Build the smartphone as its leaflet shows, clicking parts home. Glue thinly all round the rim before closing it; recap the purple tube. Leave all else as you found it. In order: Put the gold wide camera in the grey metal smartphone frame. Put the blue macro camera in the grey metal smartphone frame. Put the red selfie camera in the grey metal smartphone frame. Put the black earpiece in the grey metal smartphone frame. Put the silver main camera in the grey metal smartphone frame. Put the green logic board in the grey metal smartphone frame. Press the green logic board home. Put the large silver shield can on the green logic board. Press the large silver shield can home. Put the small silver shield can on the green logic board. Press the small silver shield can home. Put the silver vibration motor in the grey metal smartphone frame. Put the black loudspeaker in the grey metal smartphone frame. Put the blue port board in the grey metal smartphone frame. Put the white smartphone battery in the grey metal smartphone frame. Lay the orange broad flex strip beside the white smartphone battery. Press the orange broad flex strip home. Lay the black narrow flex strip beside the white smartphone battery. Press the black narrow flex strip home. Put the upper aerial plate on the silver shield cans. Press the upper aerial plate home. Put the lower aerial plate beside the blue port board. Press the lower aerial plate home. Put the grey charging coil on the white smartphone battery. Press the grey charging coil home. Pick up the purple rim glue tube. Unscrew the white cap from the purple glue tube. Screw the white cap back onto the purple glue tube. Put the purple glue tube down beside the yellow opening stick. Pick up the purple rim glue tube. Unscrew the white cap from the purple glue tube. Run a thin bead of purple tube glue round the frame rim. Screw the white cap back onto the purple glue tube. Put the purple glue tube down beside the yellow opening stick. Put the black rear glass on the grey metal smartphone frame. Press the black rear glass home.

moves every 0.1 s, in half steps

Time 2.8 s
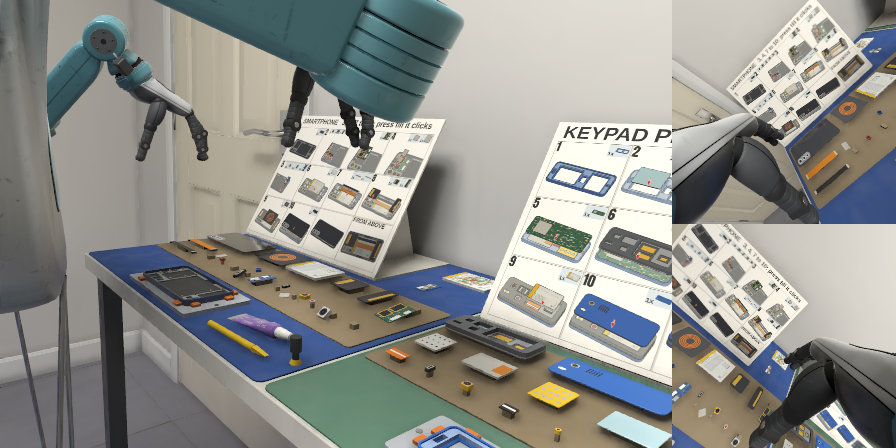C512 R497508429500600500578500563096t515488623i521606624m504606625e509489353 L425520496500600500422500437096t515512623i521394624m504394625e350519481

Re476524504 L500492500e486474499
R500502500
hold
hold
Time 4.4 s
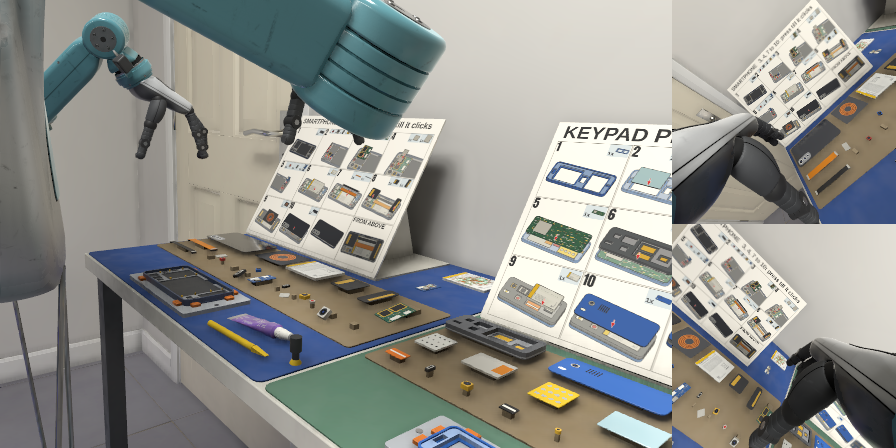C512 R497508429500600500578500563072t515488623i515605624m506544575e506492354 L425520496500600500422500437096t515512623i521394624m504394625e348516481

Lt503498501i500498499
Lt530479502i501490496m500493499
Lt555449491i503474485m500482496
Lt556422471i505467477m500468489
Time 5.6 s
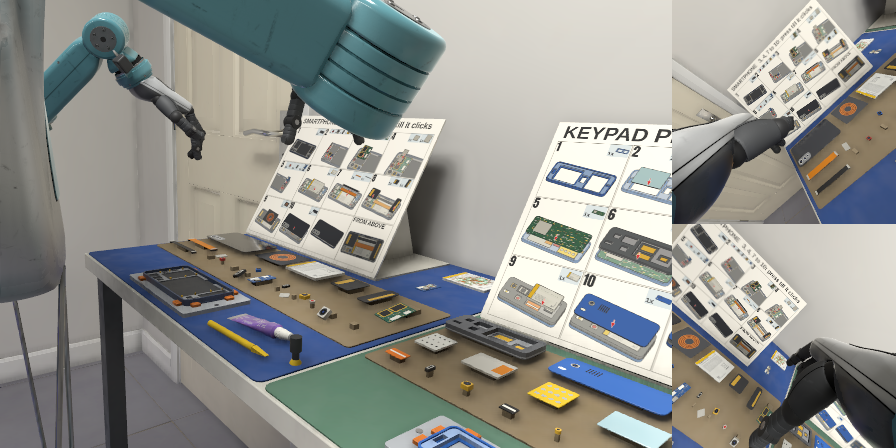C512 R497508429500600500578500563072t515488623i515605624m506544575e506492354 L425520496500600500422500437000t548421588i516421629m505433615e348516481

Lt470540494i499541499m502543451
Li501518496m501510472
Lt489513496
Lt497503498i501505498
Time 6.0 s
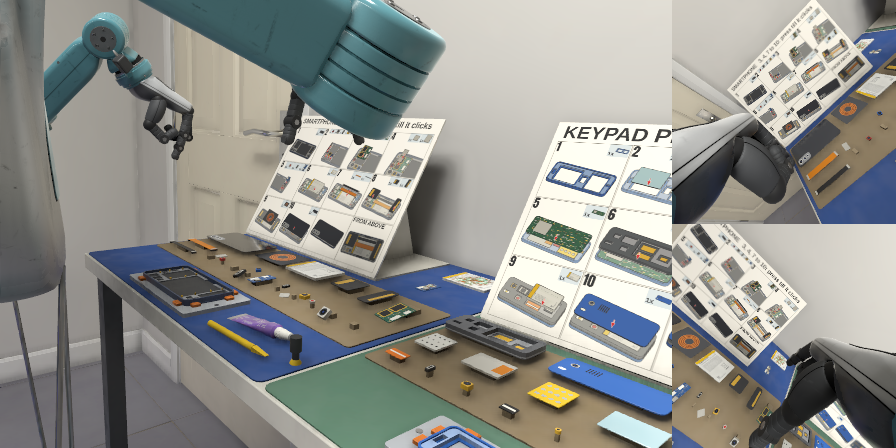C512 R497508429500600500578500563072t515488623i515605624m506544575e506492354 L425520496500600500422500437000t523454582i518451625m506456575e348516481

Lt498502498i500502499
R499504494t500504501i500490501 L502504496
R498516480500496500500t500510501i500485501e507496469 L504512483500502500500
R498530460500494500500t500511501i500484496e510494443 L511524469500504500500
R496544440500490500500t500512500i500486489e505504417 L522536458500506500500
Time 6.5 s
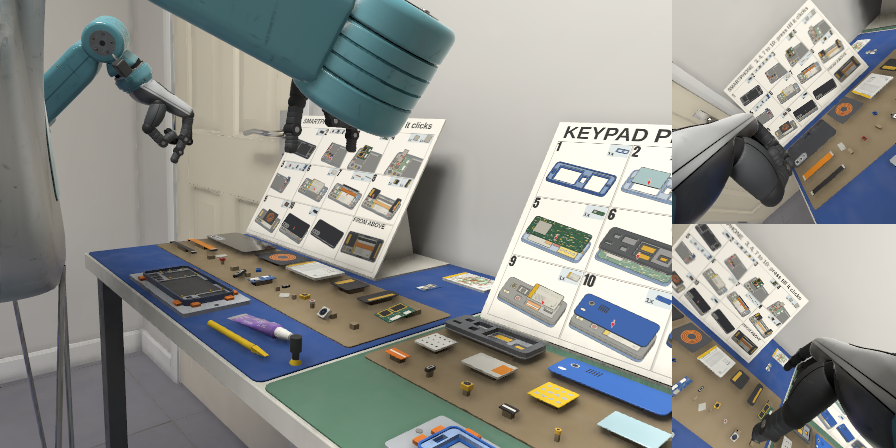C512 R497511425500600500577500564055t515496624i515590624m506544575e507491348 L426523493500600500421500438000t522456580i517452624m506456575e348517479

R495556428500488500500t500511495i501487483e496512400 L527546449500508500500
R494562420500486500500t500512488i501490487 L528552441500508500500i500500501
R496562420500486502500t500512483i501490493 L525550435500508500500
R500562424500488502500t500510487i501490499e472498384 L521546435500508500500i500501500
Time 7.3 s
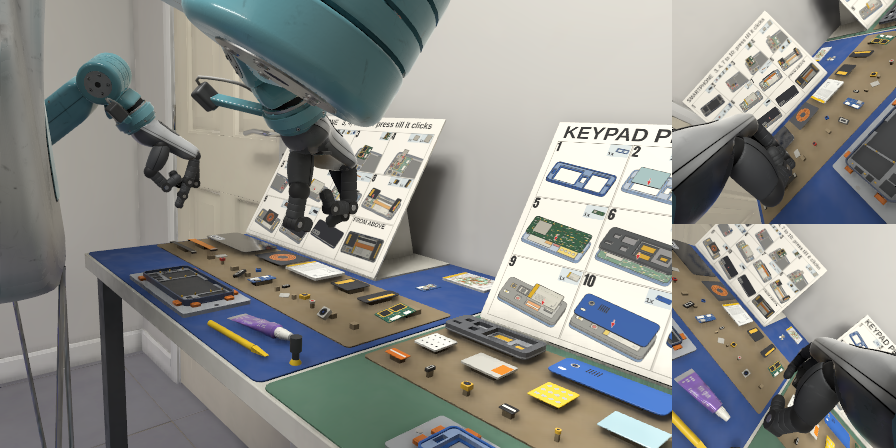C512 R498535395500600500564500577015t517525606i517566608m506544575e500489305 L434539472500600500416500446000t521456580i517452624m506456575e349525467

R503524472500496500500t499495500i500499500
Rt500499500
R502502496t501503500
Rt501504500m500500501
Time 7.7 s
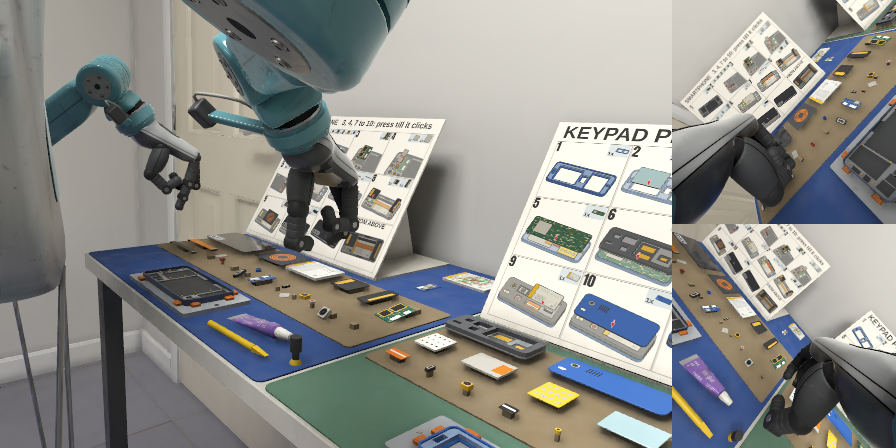C512 R498538392500600500562500578015t517524606i517565608m506544574e498486300 L434540472500600500416500446000t521456580i517452624m506456575e349525467

Rt500505500i500499500
Rt500504499i501495498m500499500
Rt501510496i502489495m500500497
Rt500501500i500501500m500501500
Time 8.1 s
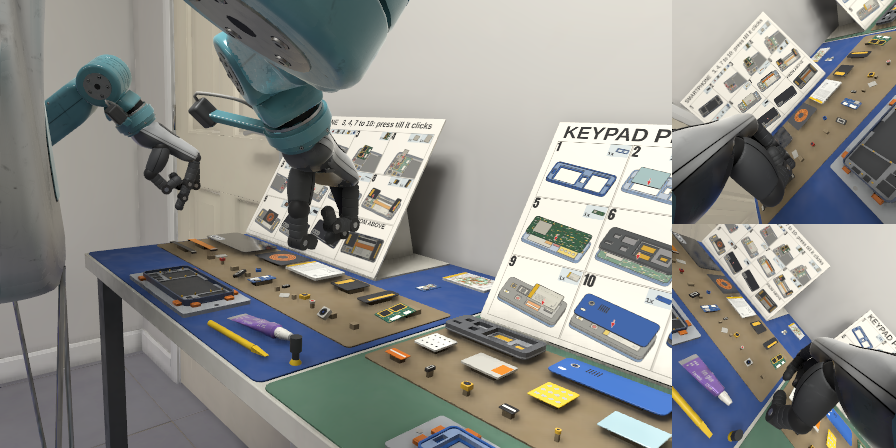C512 R498538392500600500562500578006t517530605i518560606m506543573e498486300 L434540472500600500416500446000t521456580i517452624m506456575e349525467

Ri499504502m500501501
Rm500500502
hold
Rt500501500i500498500
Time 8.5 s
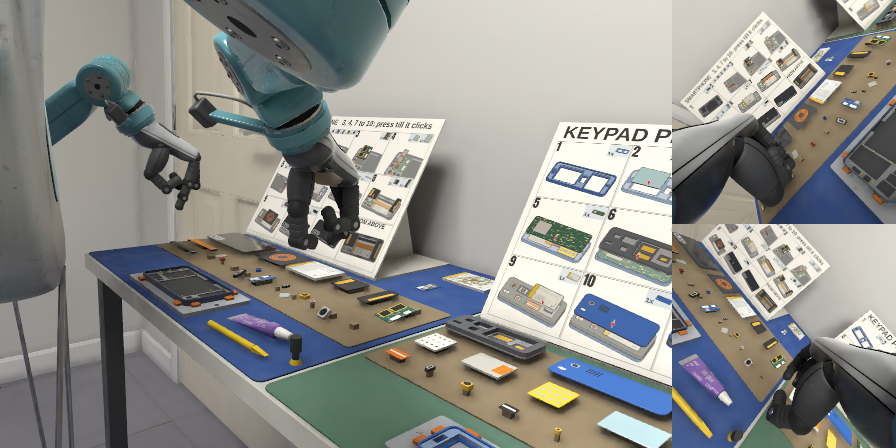C512 R498538392500600500562500578009t517529606i518564608m506544574e498486300 L434540472500600500416500446000t521456580i517452624m506456575e349525467

R499502506500494500500i500498499 L498504498500506500500
R497504514500486500500t500501500i500499500 L494508497500512500500
R499508524500476500500t500502499i500498499 L487514495500520500500
R497512530500468500500t501506498i501494498m500500497 L483518492500526500500
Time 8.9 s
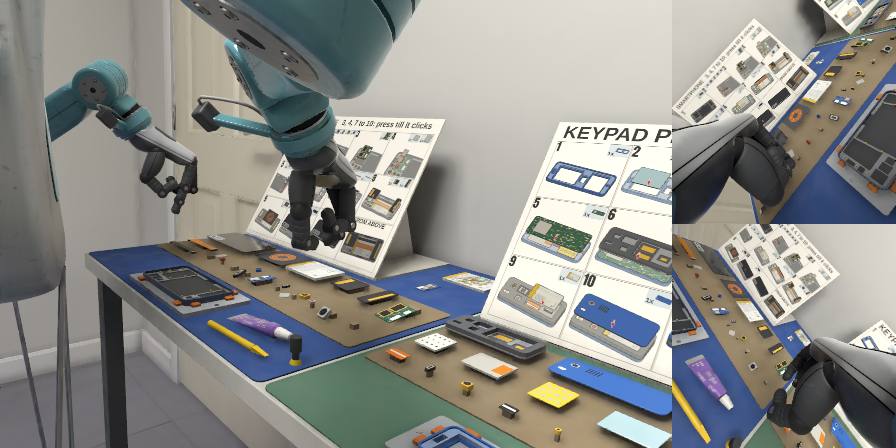C512 R498540395500600500552500585006t517531606i518562607m506543574e498487302 L432542471500600500410500455000t521456580i517452624m506456575e346524468

R496512535500464500500t500500501i500499500m500501500 L479520488500532500500
R496512535500464500500t500499501i500501501m500500501 L474522485500534500500
R496512537502462500500 L470522483500536500500
R496512537502462500500 L468522481500536500500
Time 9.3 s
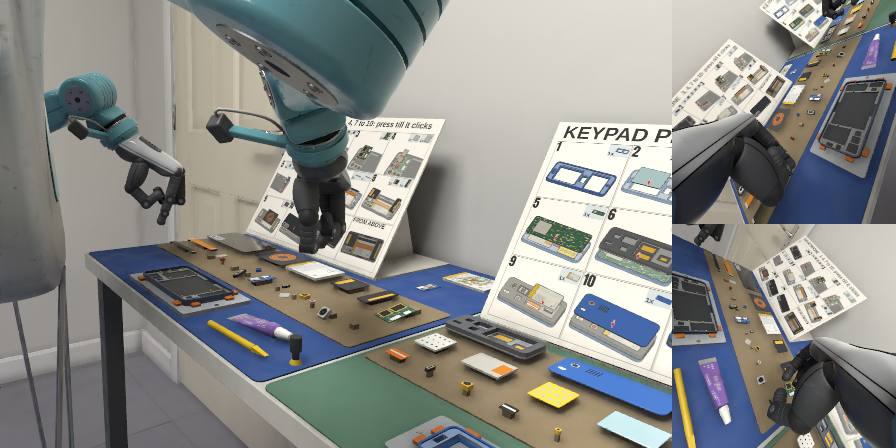C512 R497542403500600501527499596006t517532606i518562608m506543574e500489306 L427546468500600501402500479000t521456580i517452624m506456575e335518471

R496512537500462500500 L470522483498536500500
R496514537500462500500 L472524485498534500500
R496514537500462502500 L474524487500534500500
R496514537500462502500 L474524485500534500500
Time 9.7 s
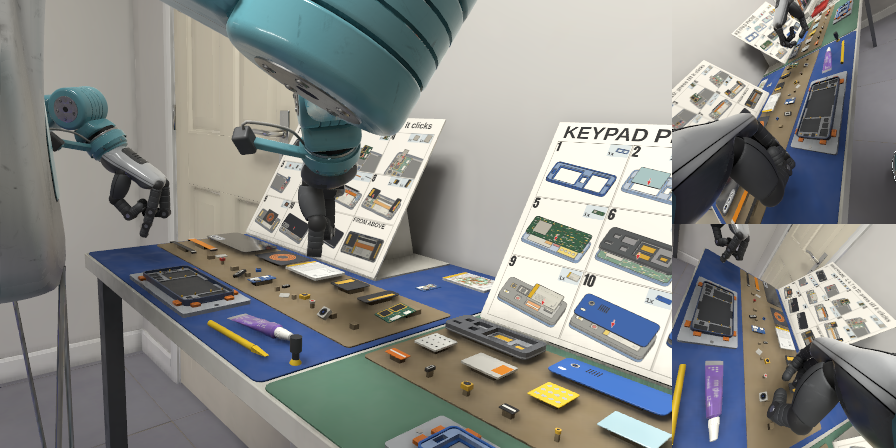C512 R496545410500600500500500600006t517531606i518562608m506543575e503491313 L421551464500600501400500504000t521456580i517452624m506456575e326510475

R496512537502462500500 L474522487500534500500
R496512537502462500500 L479520488498530500500
R496512537500462500500 L483514492498522500500
R496514537500462500500 L487510493500516500500
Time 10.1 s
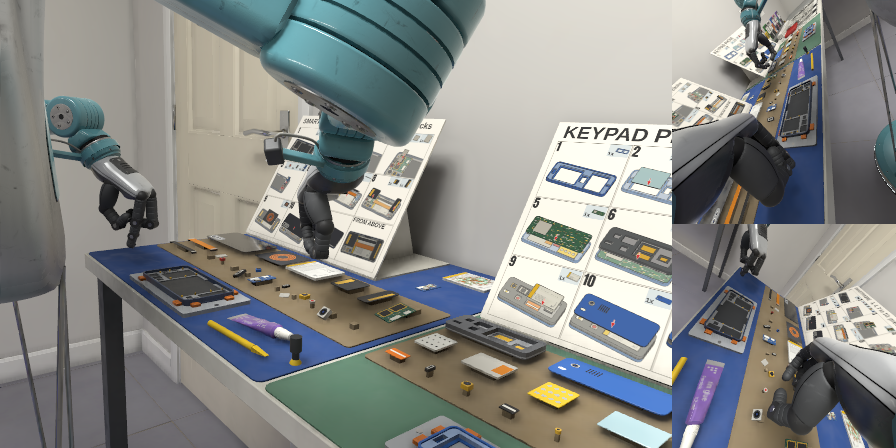C512 R495548418499600500473499596006t517531606i518562608m506543575e505492323 L417555462500600500403500523000t521456580i517452624m506456575e323503480

R496514537500462500500 L494506497500510500500
R496512537502462500500
R496512537502462500500e506502556 L500500500
R496514537500462500500
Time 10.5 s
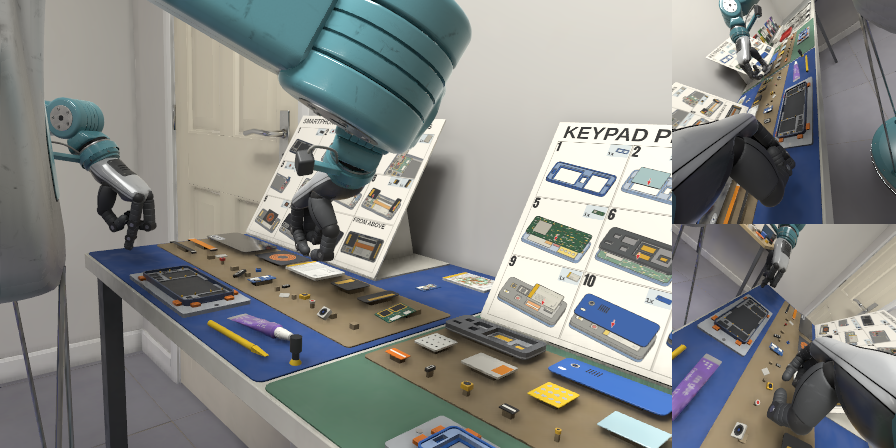C512 R494551426499600501448498585006t517531606i518562608m506543575e506494334 L416555462500600500404500526000t521456580i517452624m506456575e323502481

R496514537500462498500
R496514535500462500500
R495514533500464500500
R497514528502468500500
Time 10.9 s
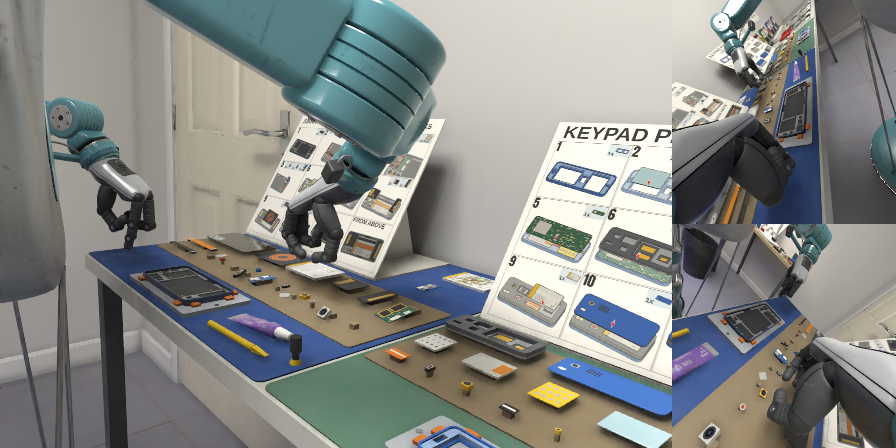C512 R493553433498600501427498568006t517531606i518562608m506543575e505495348 L416555462500600500403500526000t521456580i517452624m506456575e323502481

R498524518502480500500
R499532510500492498500
R500528502
R500512500
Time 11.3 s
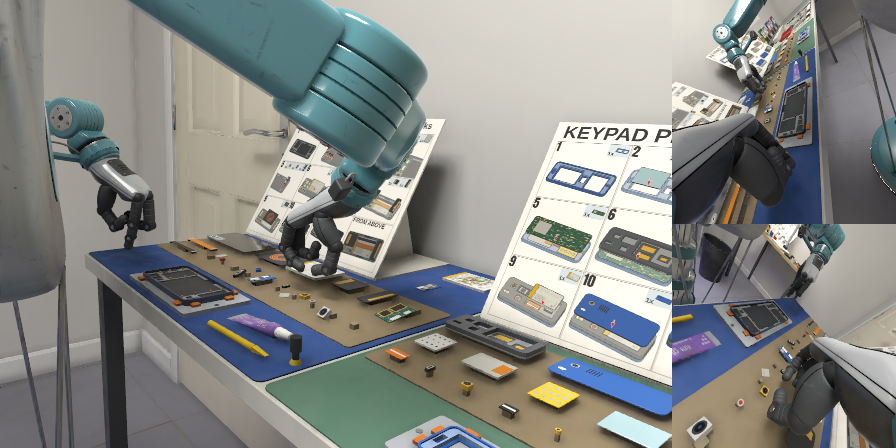C512 R492559435499600501423499563006t517531606i518562608m506543575e503497353 L416555462500600500403500526000t521456580i517452624m506456575e323502481

hold
hold
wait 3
R498510498500498500500
R495520494
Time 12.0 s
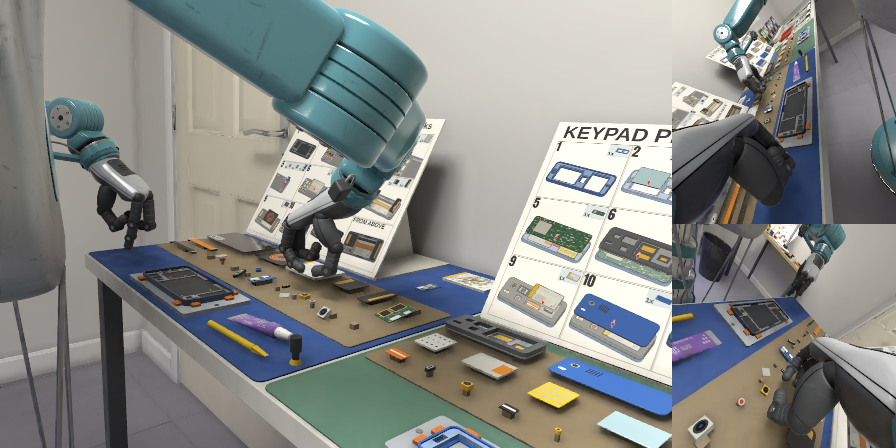C512 R492559435499600501422499563006t517531606i518562608m506543575e503498353 L416555462500600500403500526000t521456580i517452624m506456575e323502481

R493524495500496502500
R495520494
R496510498500498500500
R500504500
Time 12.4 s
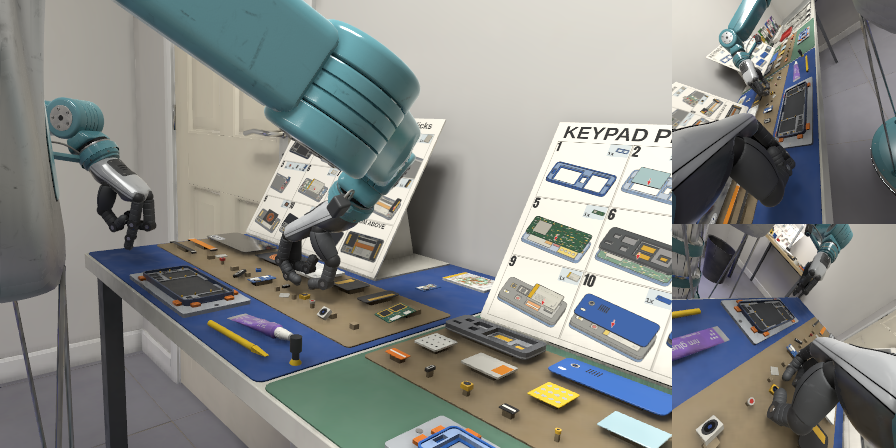C512 R491563434498600501421498562006t517531606i518562608m506543575e502500353 L416555462500600500403500526000t521456580i517452624m506456575e323502481

R500500500
hold
hold
R500502500
R500504500
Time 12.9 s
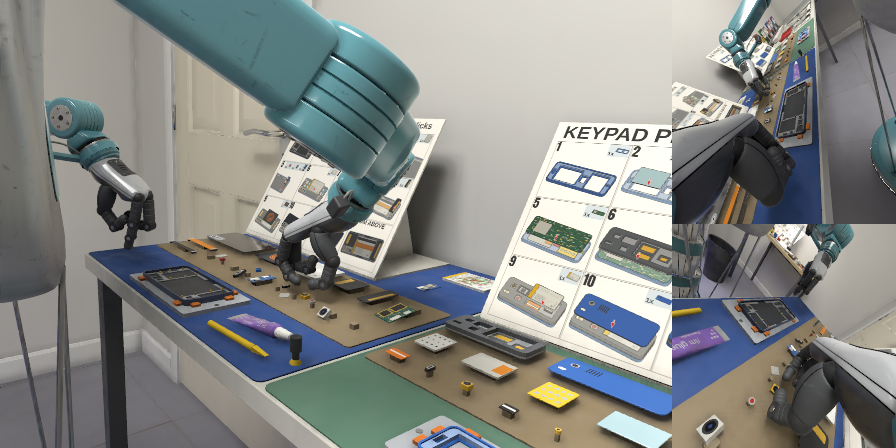C512 R491564434499600501421498562006t517531606i518562608m506543575e502500353 L416555462500600500403500526000t521456580i517452624m506456575e323502481

R500506500
R500506500
R500508500
R500508500
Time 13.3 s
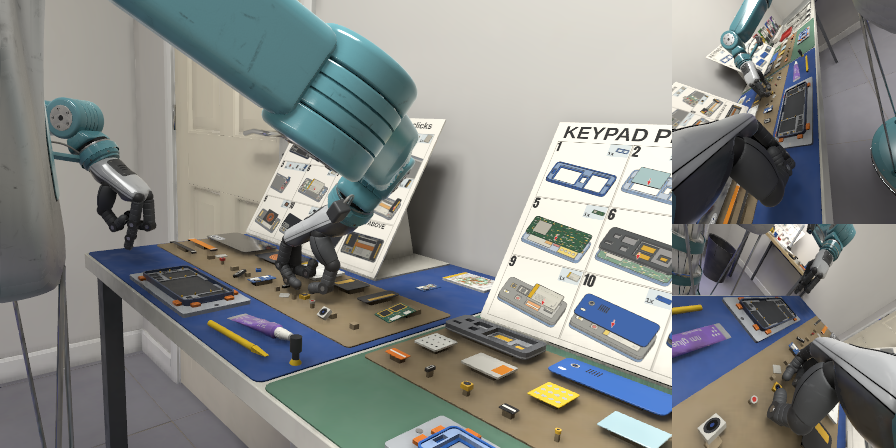C512 R491565434499600501421498561006t517531606i518562608m506543575e501500353 L416555462500600500403500526000t521456580i517452624m506456575e323502481

R500508500
R500506500
R500506500
R500508500
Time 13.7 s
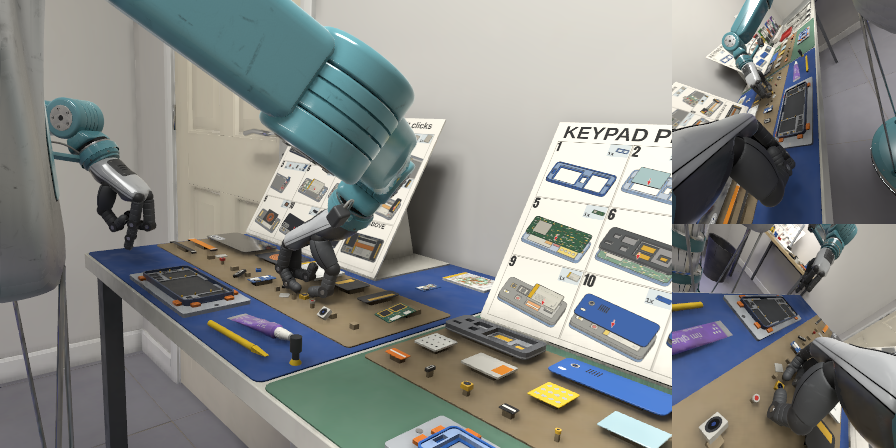C512 R491566434499600501421498562006t517531606i518562608m506543575e501501354 L416555462500600500403500526000t521456580i517452624m506456575e323502481

R500508500
R500508500
R500506500
R500506500
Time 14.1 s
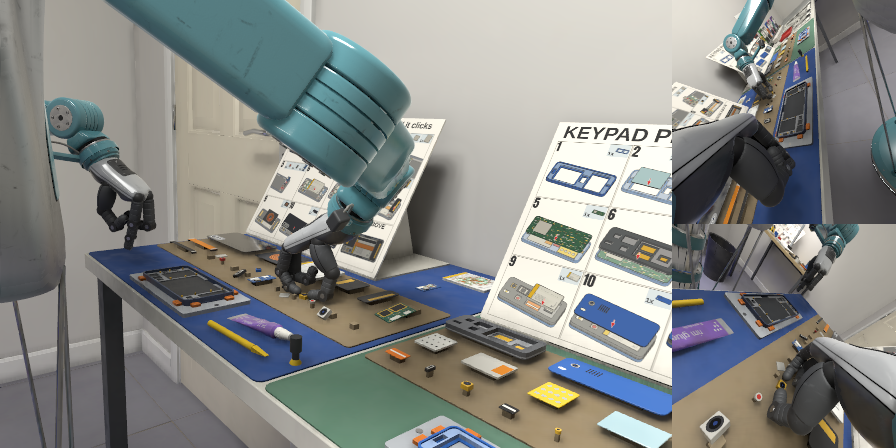C512 R491568434499600501421498561006t517531606i518562607m506543575e500501354 L416555462500600500403500526000t521456580i517452624m506456575e323502481

R500510500
R500500500i499501501
Rt500500501
hold
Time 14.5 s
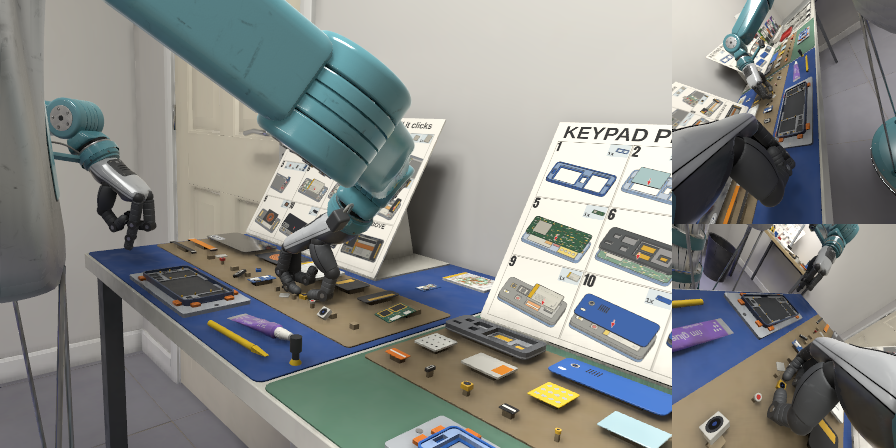C512 R491567434499600501421498561006t517532606i518562608m506543575e500501354 L416555462500600500403500526000t521456580i517452624m506456575e323502481

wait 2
Ri499501500
R500500498
R500498498
R500496498
Ri500500501
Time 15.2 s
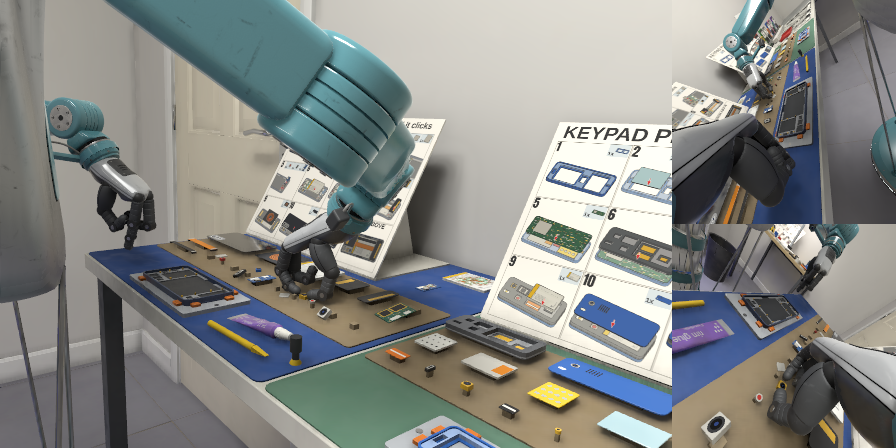C512 R491567433499600501421499562006t517532607i518563608m506543575e500501354 L416555462500600500403500526000t521456580i517452624m506456575e323502481

R500496500i500499500
hold
hold
hold
Rt500505500i501495500
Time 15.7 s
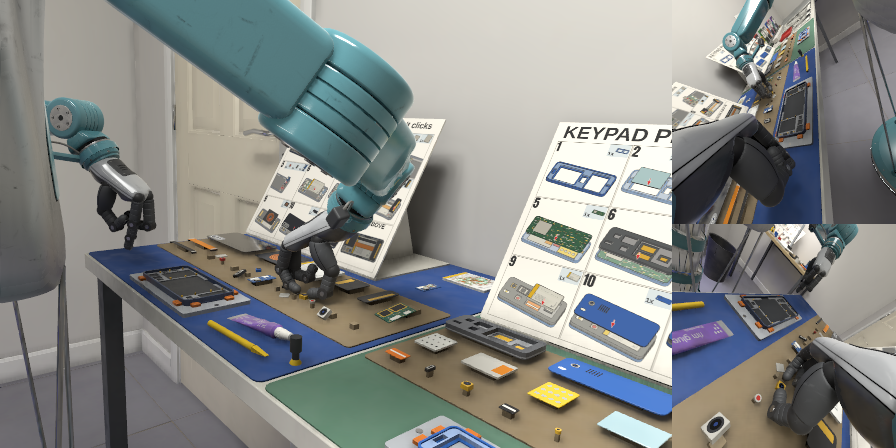C512 R491567433499600501421499562006t517532607i518562608m506543575e501501354 L416555462500600500403500526000t521456580i517452624m506456575e323502481

hold
Ri501495500
Ri500495500
Rt500498499i500498499m500500499
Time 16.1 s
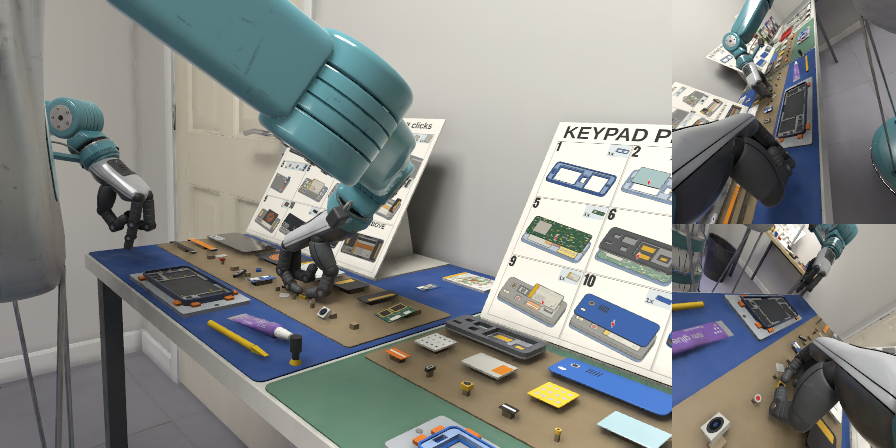C512 R491567433499600501421498562001t517535607i518557609m506543575e501501354 L416555462500600500403500526000t521456580i517452624m506456575e323502481

Rt500499498i500498498m500500497
Rt501502498i501497498
Rm500500497
Rm500500497
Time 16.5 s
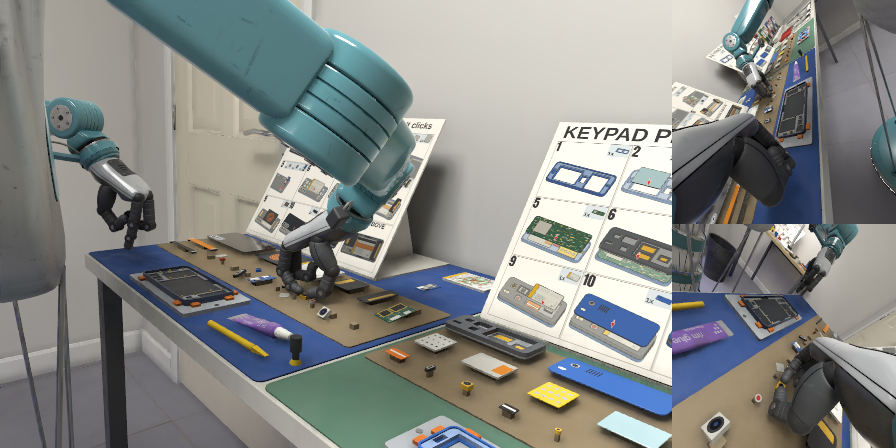C512 R491567433499600501421498562001t518534606i519556608m506543571e501501354 L416555462500600500403500526000t521456580i517452624m506456575e323502481

Ri500498499m500500497
Rt500502499
R500498500 L498500500
R500480500 L490502505
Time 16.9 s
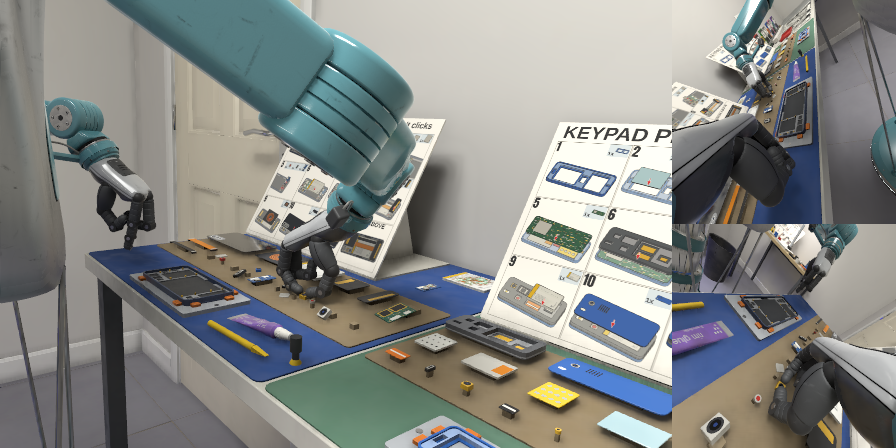C512 R491566433499600501421498561001t518534607i519557608m506543569e501501354 L416555462500600500403500526000t521456580i517452624m506456575e323502481

R496460500 L483504510
R475450507500502500500 L479506512
R449454511500506500500 L483504512
R421472518500508500500 L491502507
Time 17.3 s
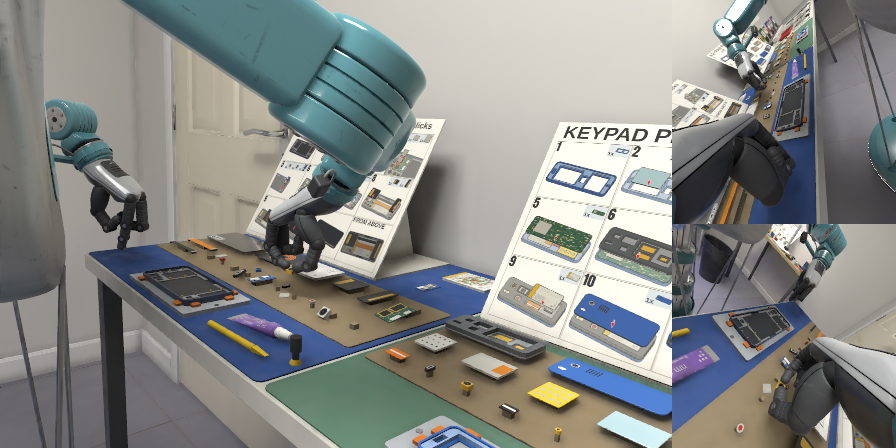C512 R484557435499600501423499564001t518534607i519557608m506543569e503499352 L412556464500600500403500526000t521456580i517452624m506456575e320497482

R404490520500510500500
R396498523500512502500
R398500523500512502500
R396500523500510500500
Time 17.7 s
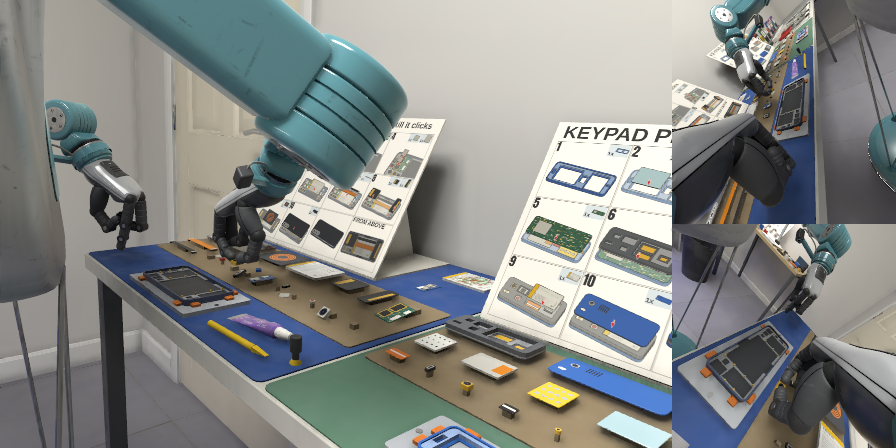C512 R463556439499600501428499570001t518534607i519557608m506543569e500502355 L412556464500600500403500526000t521456580i517452624m506456575e319496482

R396500523502510500500
R396500523502512500500e472522537
R400502523500512500500
R412512519500510500500
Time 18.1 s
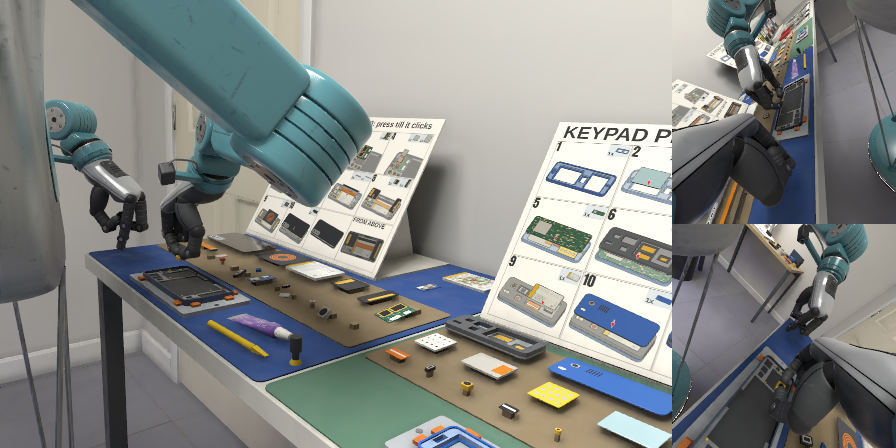C512 R442557444500600501434499575001t518534607i519557608m506543569e494507362 L412556464500600500403500526000t521456580i517452624m506456575e319496482

R429522515500508502500
R459532508
R486534503
R500522500
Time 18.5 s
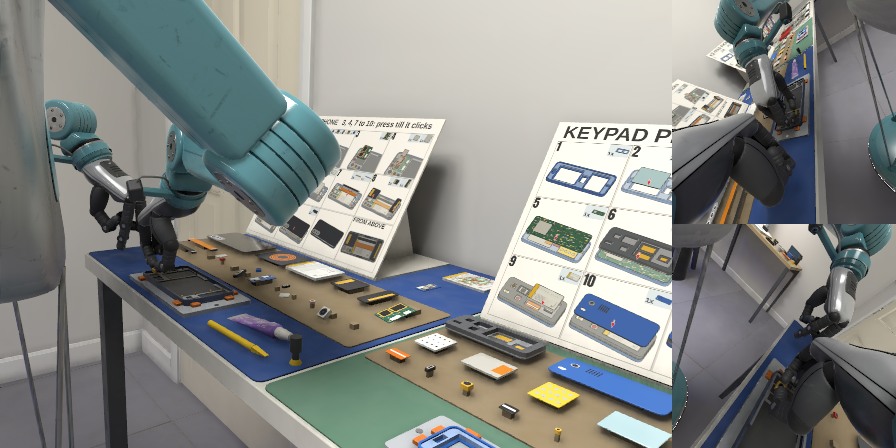C512 R434563445499600501436499577001t518534607i519557608m506543569e487512366 L412556464500600500403500526000t521456580i517452624m506456575e319496482

R502508500
hold
hold
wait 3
R498504498500502498500
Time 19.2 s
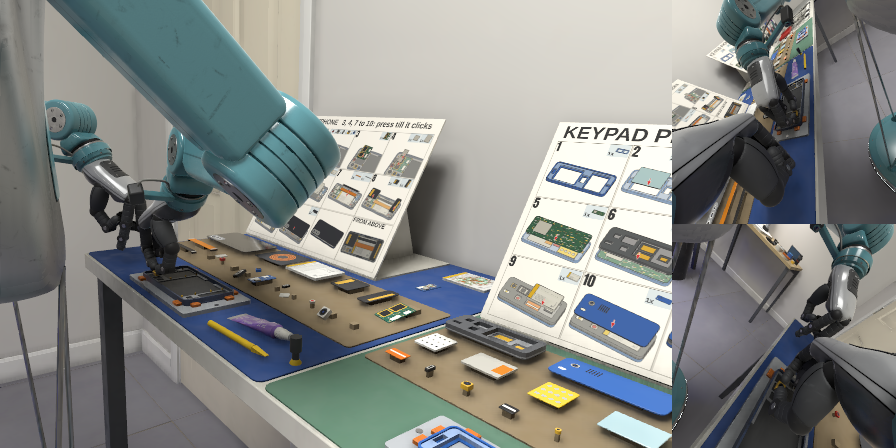C512 R434563445499600501436498577001t518534607i519557608m506543569e487512365 L412556464500600500403500526000t521456580i517452624m506456575e319496482

R496508498500504498500
hold
R500502500
hold
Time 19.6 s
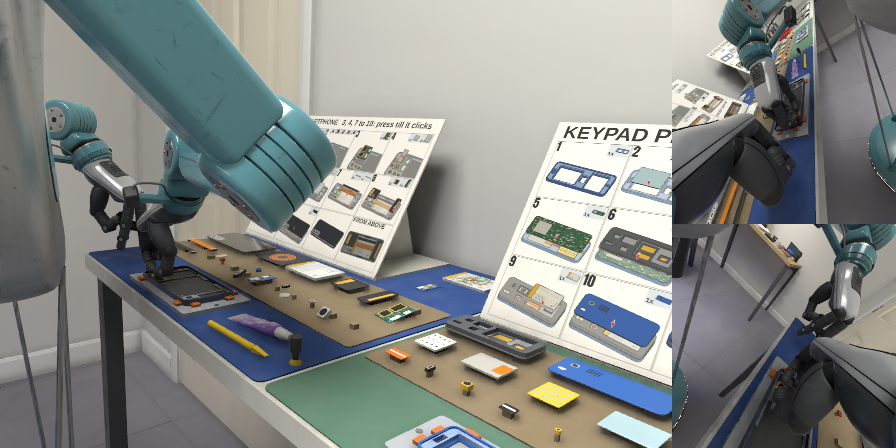C512 R434564445500600501437499578001t518534607i519557608m506543569e486513365 L412556464500600500403500526000t521456580i517452624m506456575e319496482

hold
hold
Rt499501499i500499499
Rt500500499i500499500
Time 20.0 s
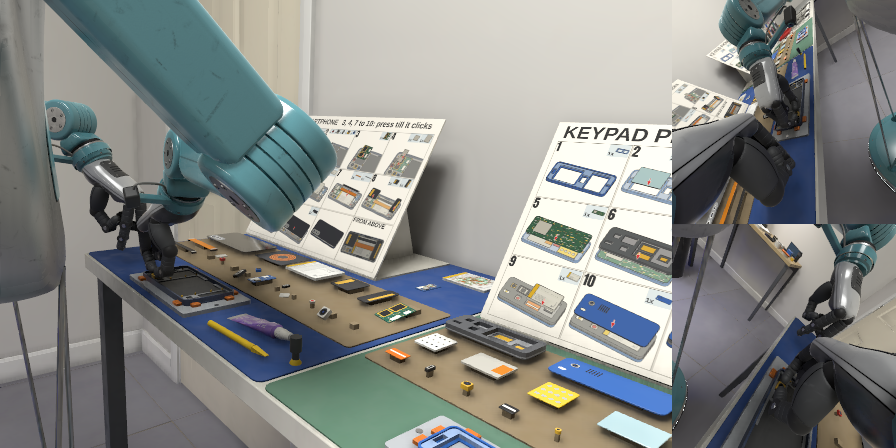C512 R434564445500600501437499578001t518534606i518557608m506543569e486513365 L412556464500600500403500526000t521456580i517452624m506456575e319496482

Rt500499500i500501500
Rt501498500i500502500
Rt500497501i500503500
Rt500498500i499505500m500500502
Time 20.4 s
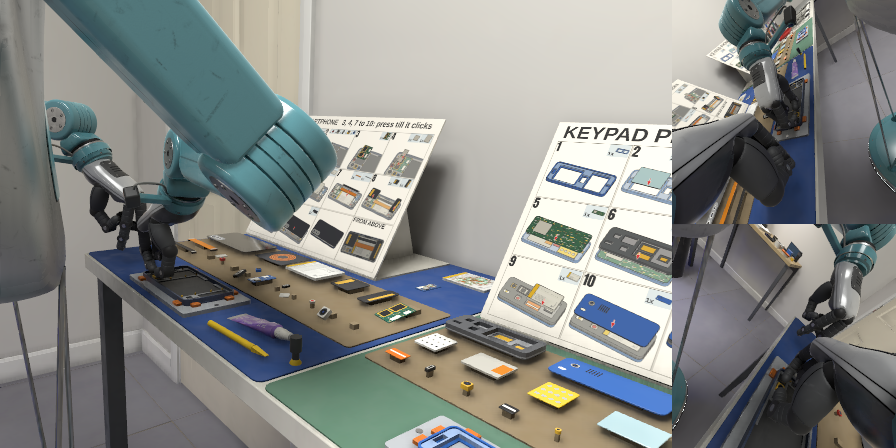C512 R434564445500600501437499578005t518531607i518559608m506543569e486513365 L412556464500600500403500526000t521456580i517452624m506456575e319496482

Rt499500500m500499503
Rt500501500m500500504
hold
Rm500500502
Ri500499500m500500502
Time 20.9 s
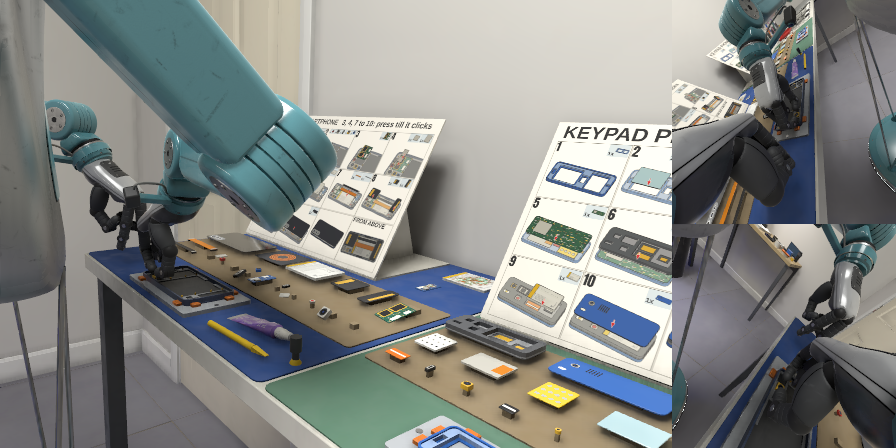C512 R434564445500600501437499578006t518532607i518562608m506543573e486513365 L412556464500600500403500526000t521456580i517452624m506456575e319496482

hold
R500494500m500501501
R500482500
R500472500
R500470500
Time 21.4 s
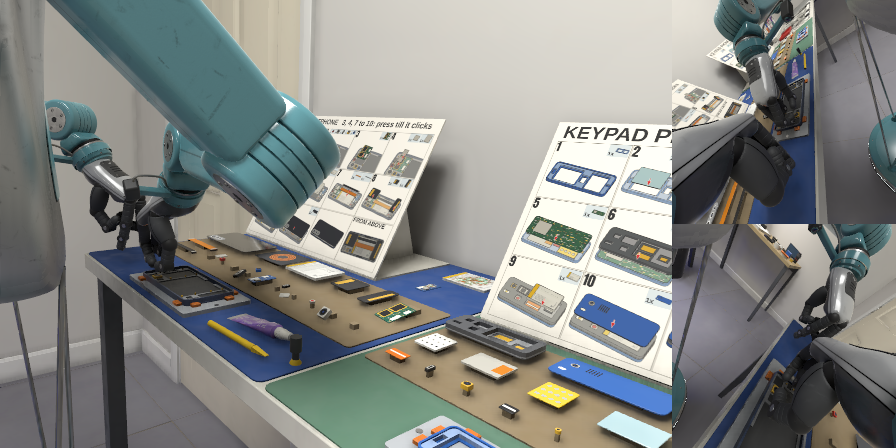C512 R434561445500600501437499578006t518532607i518562608m506544574e487512365 L412556464500600500403500526000t521456580i517452624m506456575e319496482

R500476500
R500488500
hold
hold
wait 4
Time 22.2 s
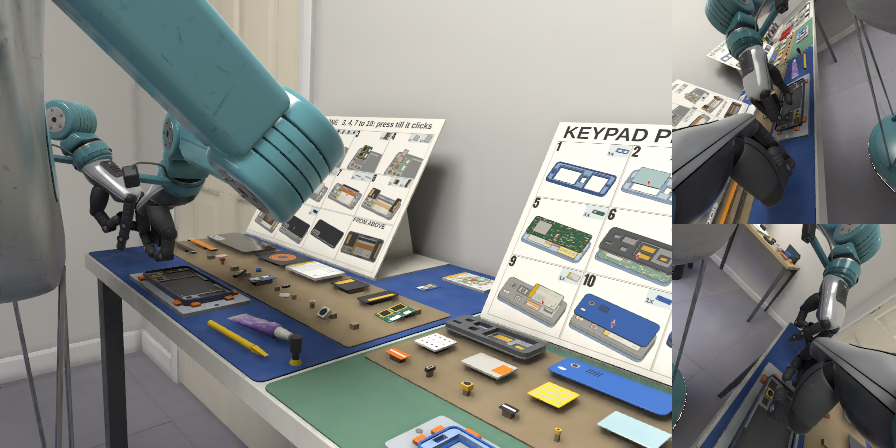C512 R434558445500600501437499578006t518532607i518562608m506544574e488511366 L412556464500600500403500526000t521456580i517452624m506456575e319496482

R515500508500506500500t500501500i500499500
R534498519500514500500 L500500498
R555496530500520502500 L511500487500498500500
R570496537500524500500 L521500474
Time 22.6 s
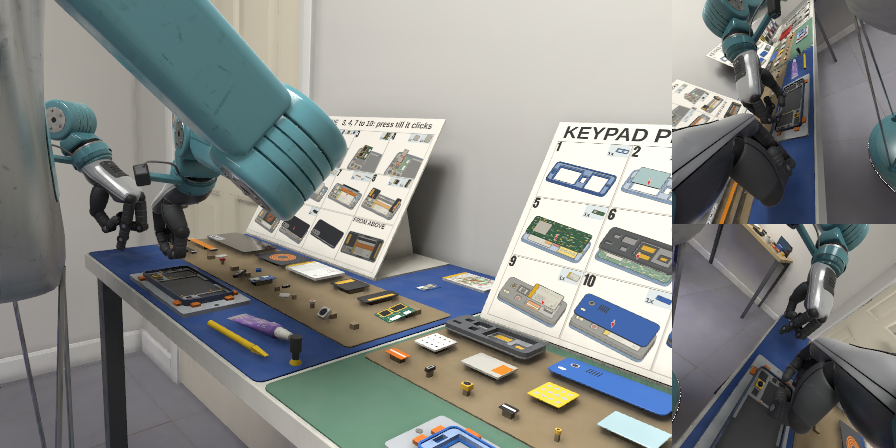C512 R440558449499600501444499583005t518533607i518561608m506544574e489510366 L413556463500600500403500526000t521456580i517452624m506456575e320498481

R579496542500528500500 L525500469
R583496544500530500500 L521500474
R585496545502532500500 L512500483
R583496546502532500500
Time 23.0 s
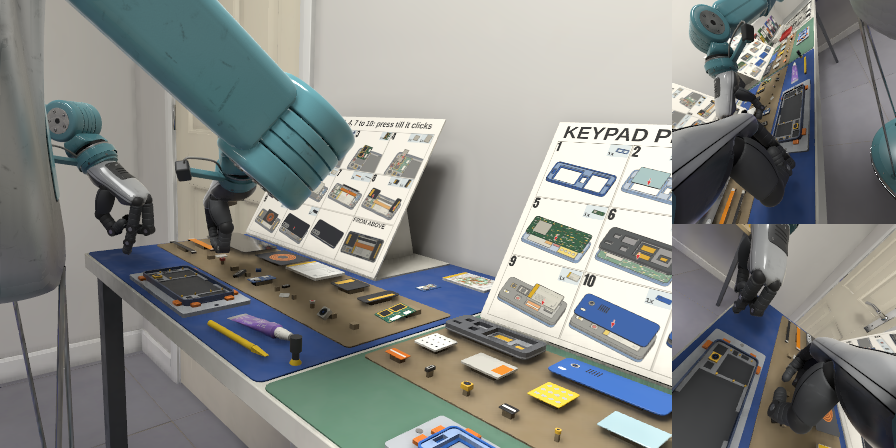C512 R457557458499600501463498593004t518533607i518561608m506544574e490508367 L417556458500600500403500525000t521456580i517452624m506456575e324505478

R575496542500528500500
R562500536500524500500
R540512522
R517524508502506498500
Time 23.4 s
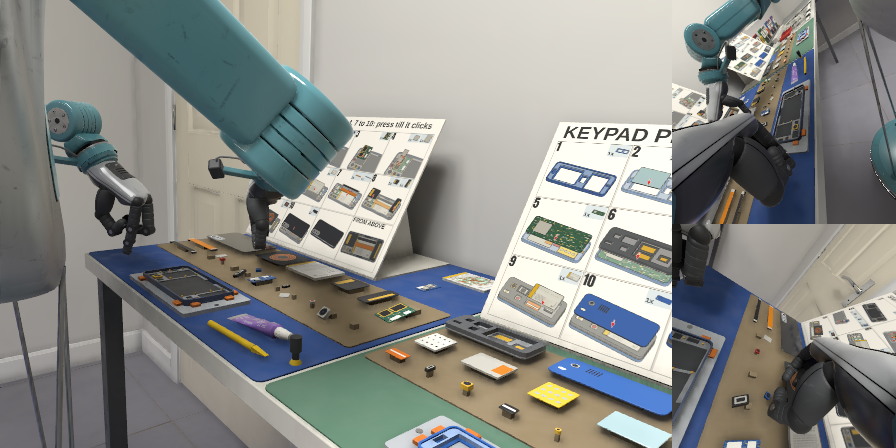C512 R470557465499600501478498598004t518533607i518561608m506544574e490506371 L417556458500600500403500525000t521456580i517452624m506456575e324505478

R504518502
hold
hold
hold
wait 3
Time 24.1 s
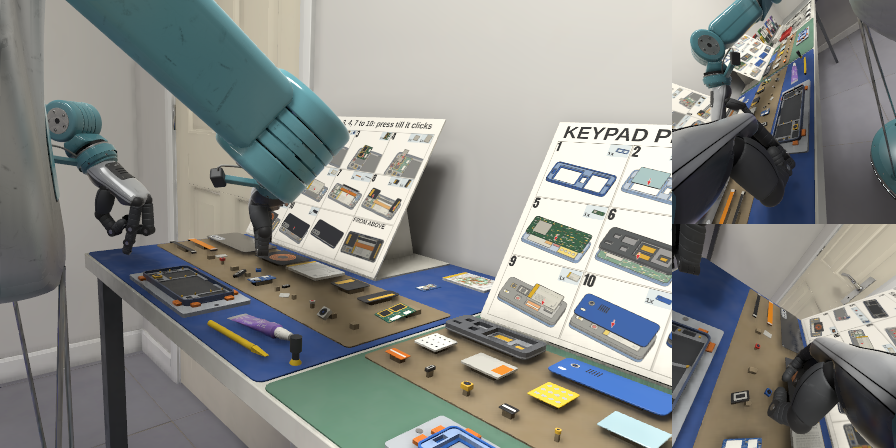C512 R470560466500600502479498598004t518533607i518561608m506544574e489507371 L417556458500600500403500525000t521456580i517452624m506456575e324505478

R498516500498498500500
R498532500498496500500
R498536498500496500500
R500530498500496500500e496502502
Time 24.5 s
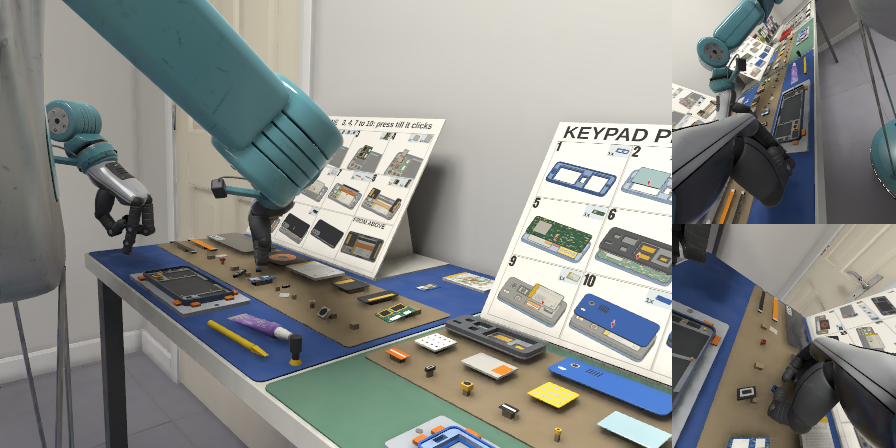C512 R470565466500600501477499597004t518533607i518561608m506544574e487508371 L417556458500600500403500525000t521456580i517452624m506456575e324505478

R500516500 L500500500
R500504502
hold
hold
Rt500504500i501494500
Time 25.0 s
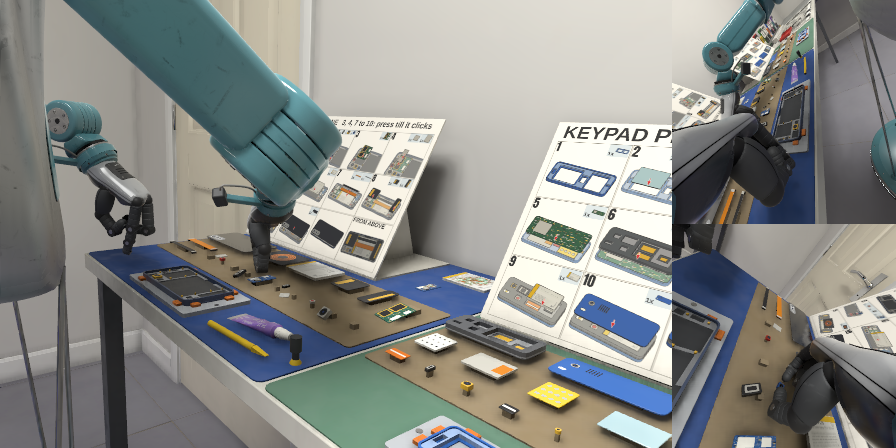C512 R470567465499600501476499597004t518533607i518561608m506544574e487508372 L417556458500600500403500525000t521456580i517452624m506456575e324505478

hold
Ri501494500
Rt500502499i501494499
Rt500498499i500499499
